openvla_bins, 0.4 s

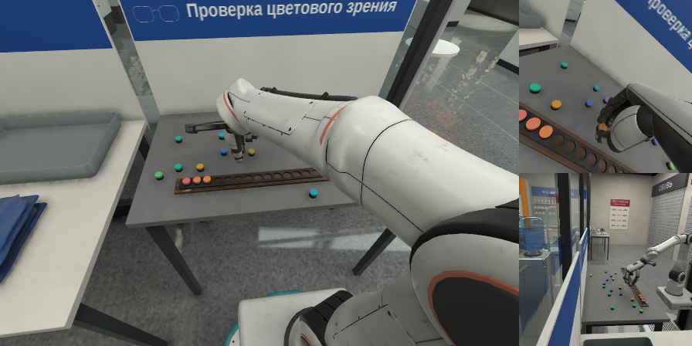R -67 -63 717, 0 64 77, -11 -77 63, 14, tips 22 48 177, 34 83 178, 9 85 178, -14 61 79, -31 59 72. Base. Camera 564, 0 -68 -73

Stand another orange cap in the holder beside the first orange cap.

83 164 107 128 128 128 0 128 128 128 128 128 128 128 128 128 128 128 128 128 128 128 128 128 128
